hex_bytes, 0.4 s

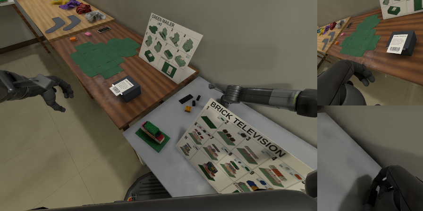R 383 622 462, 0 100 0, 61 0 79, 16, tips 17 25 107, 18 67 108, 6 44 68, -10 40 60, -21 39 55. L -325 353 271, 0 100 0, 8 0 -100, 44, tips 15 -17 124, 24 -76 125, 6 -76 125, -10 -40 66, -22 -40 59. Base. Camera 634, 0 81 58, 100 0 0

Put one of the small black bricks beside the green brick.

B0263F51A800800800FE18008008008008008008008017CE80180B7EA7F88127DE8058067FD800800800890800800800800800800800800800800800800800800800800800800
